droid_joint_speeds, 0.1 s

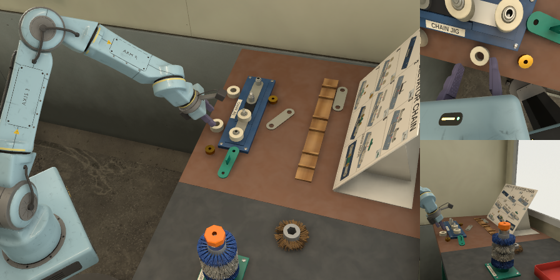R joints -45 47 -53 110 -111 -25 -14, 621 36 55, 44 -20 -87, -42 -91 0, 49. Torso joints 493. Base. Camera 244 -832 1056, 26 61 -75, 87 -49 -10

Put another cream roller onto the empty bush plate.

[0.04, 0.01, 0.05, 0.01, 0.04, 0.05, -0.07, 0.31, 0.000, 0.000, 0.000, 0.00]
